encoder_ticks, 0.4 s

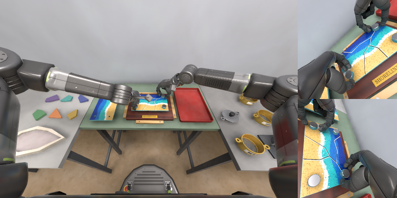R joints 93 39 -101 93 87 -43 5, 532 -92 66, -1 0 -100, 63 78 -1, 31, tips 15 24 125, 24 69 125, 6 70 125, -10 40 65, -21 39 58. L joints 108 31 -119 120 51 -65 97, 451 77 67, 0 1 -100, -99 11 0, 31, tips 15 -24 124, 24 -70 125, 6 -70 125, -10 -40 65, -21 -39 59. Torso joints 298. Base. Head 0 46. Camera 91 0 527, 66 0 -75, 0 -100 0
3106,2487,897,3108,3041,1561,2102,31,15,24,125,24,69,125,6,70,125,-10,40,65,-21,39,58,3277,2396,693,3410,2627,1314,3152,31,15,-24,124,24,-70,125,6,-70,125,-10,-40,65,-21,-39,59,298,0,0,2048,2048,2574

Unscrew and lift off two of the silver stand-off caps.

3138,2448,853,3208,2696,1403,2784,31,15,24,124,24,69,125,6,70,125,-10,41,65,-21,39,59,3339,2461,598,3361,2762,1672,2660,31,16,-24,124,24,-70,125,6,-70,125,-10,-40,66,-21,-39,60,300,0,0,2048,2048,2573
